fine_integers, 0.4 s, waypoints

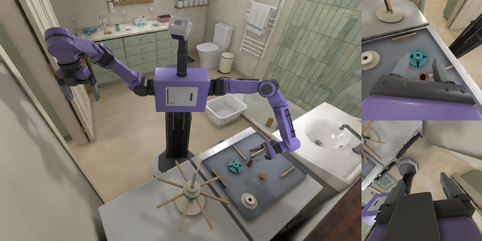R 431 -413 581, 0 0 -100, 0 -100 0, 94. L 425 426 146, -6 -82 -57, -100 8 0, 58. Base. Camera 1013 -67 1022, -71 6 -70, 4 100 4
43060,-41284,58086,-31400,8,4,9400,42459,42610,14590,15659,-16985,8174,5832,0,0,0

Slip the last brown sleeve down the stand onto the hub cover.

43089,-41311,58068,-31398,-2,7,9400,41228,45032,11934,16059,-17243,7794,5832,0,-1,2
